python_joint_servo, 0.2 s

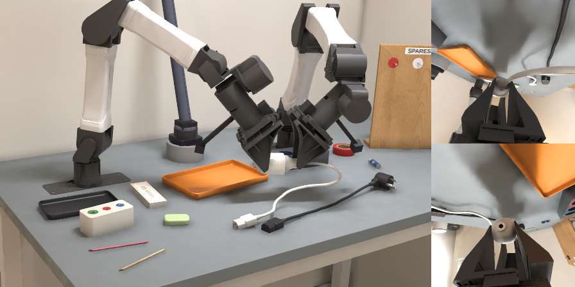R joints 46 5 114 22 79 -12, 328 7 864, 29 57 -76, -88 47 2, 43. L joints 23 26 83 76 48 -89, 366 83 869, -32 -60 -74, 92 -37 -11, 28. Camera 1438 -845 1347, -80 52 -30, 54 84 4
right.servo_j([0.795, 0.093, 1.988, 0.382, 1.378, -0.207])
right.gripper.move(0.043)
left.servo_j([0.396, 0.459, 1.450, 1.325, 0.831, -1.546])
left.gripper.move(0.028)

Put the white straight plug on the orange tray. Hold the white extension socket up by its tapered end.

right.servo_j([0.795, 0.093, 1.991, 0.382, 1.363, -0.243])
right.gripper.move(0.039)
left.servo_j([0.397, 0.459, 1.450, 1.339, 0.838, -1.581])
left.gripper.move(0.023)
